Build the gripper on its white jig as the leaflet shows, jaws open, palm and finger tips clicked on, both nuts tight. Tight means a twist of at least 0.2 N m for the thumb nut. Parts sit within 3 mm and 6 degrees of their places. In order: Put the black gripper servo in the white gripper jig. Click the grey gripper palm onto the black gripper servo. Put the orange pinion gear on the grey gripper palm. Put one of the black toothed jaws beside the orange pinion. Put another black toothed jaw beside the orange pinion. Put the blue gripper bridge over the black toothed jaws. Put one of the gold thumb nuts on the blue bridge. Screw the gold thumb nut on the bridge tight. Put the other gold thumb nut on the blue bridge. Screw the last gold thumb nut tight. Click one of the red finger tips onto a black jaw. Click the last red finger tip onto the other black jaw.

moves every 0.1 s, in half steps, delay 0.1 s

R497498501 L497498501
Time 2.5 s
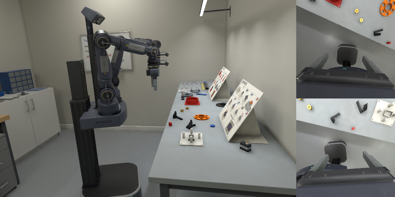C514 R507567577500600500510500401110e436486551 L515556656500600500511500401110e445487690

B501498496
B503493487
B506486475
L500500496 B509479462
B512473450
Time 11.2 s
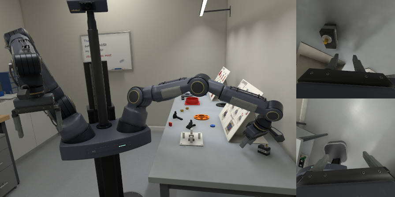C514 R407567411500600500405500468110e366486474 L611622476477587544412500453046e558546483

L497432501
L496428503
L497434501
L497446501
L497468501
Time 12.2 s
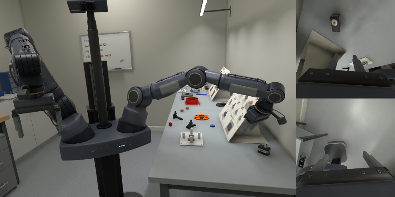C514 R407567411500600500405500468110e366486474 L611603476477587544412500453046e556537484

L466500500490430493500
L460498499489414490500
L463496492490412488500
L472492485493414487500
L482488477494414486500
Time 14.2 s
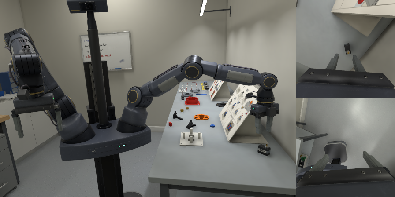C514 R407567411500600500405500468110e366486474 L626602465500600498595500533046e551526485

L504498500502480501500
L499498502
hold
L497502501
L499520502500496500500
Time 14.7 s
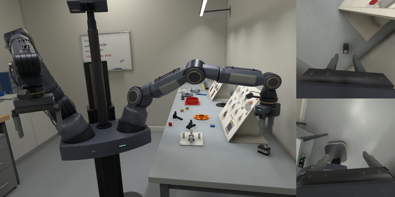C514 R407567411500600500405500468110e366486474 L628602465500600500588500547046e553531484

L499542502500492500500
L499560502500492500500
L497566501500494500500
L497560501500496500500
L499546502
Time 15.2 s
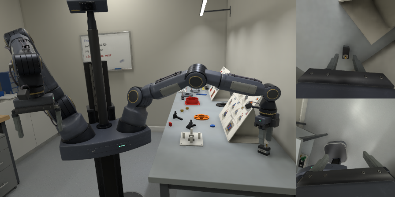C514 R407567411500600500405500468110e366486474 L628616465499600500586500552046e555536483

L498536504
L497528501
L497514501
hold
L499496502
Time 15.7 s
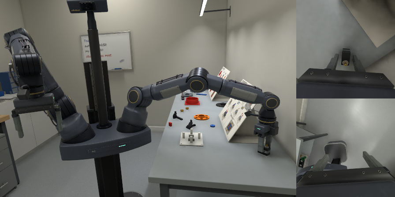C514 R407567411500600500405500468110e366486474 L628623465499600500585500552046e556540482

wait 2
L497500501
L497502501501500498460
L497500501501500498460
L497498501498500499460
L499498502498500499460
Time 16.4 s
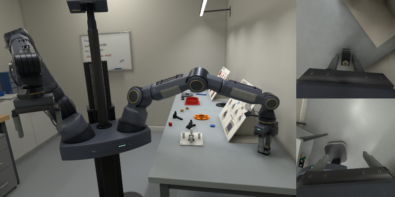C514 R407567411500600500405500468110e366486474 L628624465500600501585500552034e556540482

hold
hold
hold
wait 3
L497466501
L497434501500504500500
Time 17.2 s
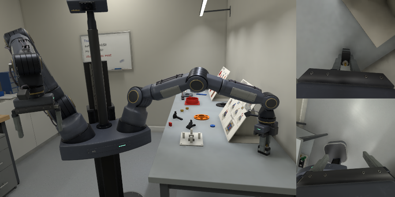C514 R407567411500600500405500468110e366486474 L628624465500600500585500552024e556540482

L497412501500532500500
L493414505500562500500
L475426514500580500500e475442509
L455444526500590500500
L437466535500592500500
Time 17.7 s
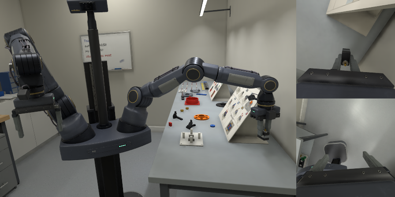C514 R407567411500600500405500468110e366487474 L625604467501600500600499509024e552528485

L430482540502592501500
L429492542502590501500
L427496541500592500500
L426496543500594500500
L426496543502594501500
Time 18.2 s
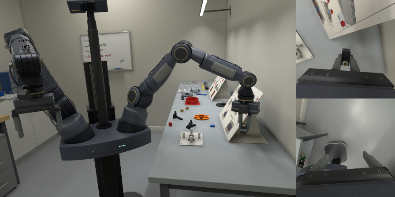C514 R407567411500600500405500468110e366487474 L607601477501600499573499432024e540508494

L427498541501592503500
L427498541501590503500
L429498542500590500500
L428498544500592500500
L428498544500592500500
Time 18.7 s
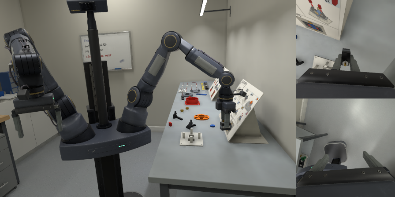C514 R407567411500600500405500468110e366487474 L589601488500600499498499400024e531496509

L426498543502592501500
L429496542502590501500
L429498542500592500500
L427498541499592502500
L426500543500592500500
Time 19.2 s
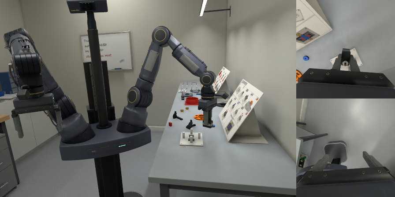C514 R407567411500600500405500468110e366487474 L570601499500600500424500435024e520489524

L429504542502592501500
L432512539502590501500
L448526531500584500500
L467534521500570500500
L483524511500542500500
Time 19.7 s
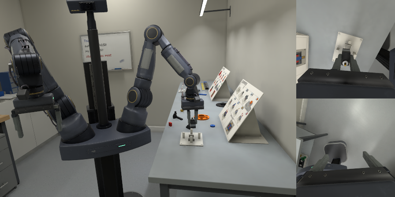C514 R407567411500600500405500468110e366487474 L554605508500600500400500508024e510486534

L493510505
L499500502500502500500
hold
L500500500
L502516501
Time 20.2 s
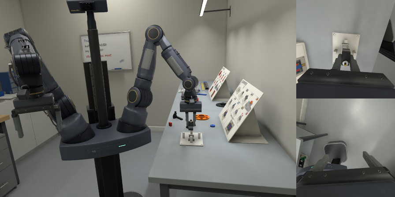C514 R407567411500600500405500468110e366487474 L553607509500600500402500521024e511486533

L504532500503500499500
L504540500
L502536501
L499524502
L497512501
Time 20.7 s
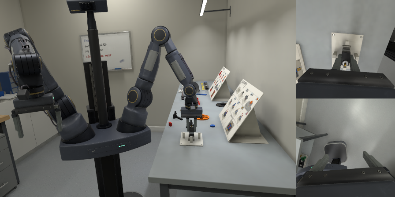C514 R407567411500600500405500468110e366487474 L554616509500600502402500521024e519488526

L497506501
hold
L499500502
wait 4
L501500503
hold
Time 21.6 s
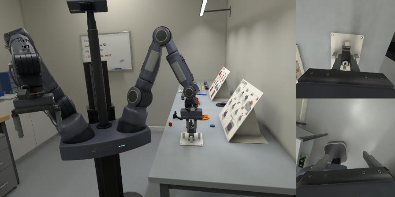C514 R407567411500600500405500468110e366487474 L553617509500600501402500521024e520489524

hold
hold
L497500501
L497502501
L497506501
L497508501
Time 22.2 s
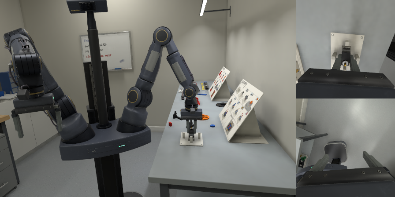C514 R407567411500600500405500468110e366487474 L554618509500600501402500521024e521489524

L496510503
L499510502
L499510502
L499510502
L499510502
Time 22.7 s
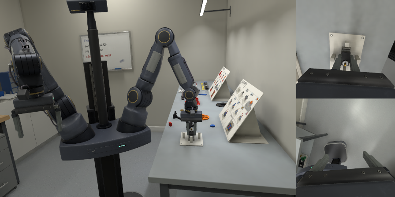C514 R407567411500600500405500468110e366487474 L553621509500600501402500521024e523491522

L499510502
L499506502
L499502502
L499498502
hold
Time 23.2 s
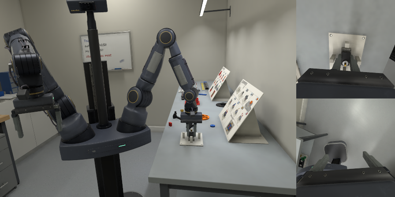C514 R407567411500600500405500468110e366487474 L553622509500600501402500521024e525491521

hold
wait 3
L499500502500500500512
hold
hold
hold
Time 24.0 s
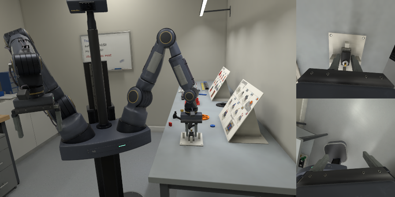C514 R407567411500600500405500468110e366487474 L553622509500600501402500521036e525491520

hold
hold
L499470502
L501442503498494499500
L512420515494470499500
L528420533491444500500
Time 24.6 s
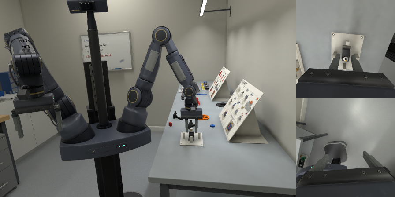C514 R407567411500600500405500468110e366487474 L554615509501600500401500517036e520489525

L554434557489426499500
L570460577489422499540
L581474587488420496540
L582478590489422494540
L584476594490420493540
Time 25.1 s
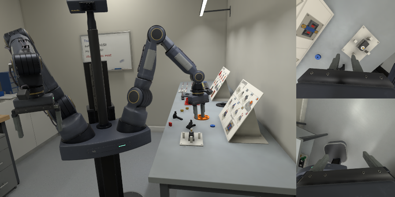C514 R407567411500600500405500468110e366487474 L570602527505600492413501451036e512487531

L583478593492422494540
L578480588493426492540
L570482577496434491540
L557484564497446492534
L542488549499460493500
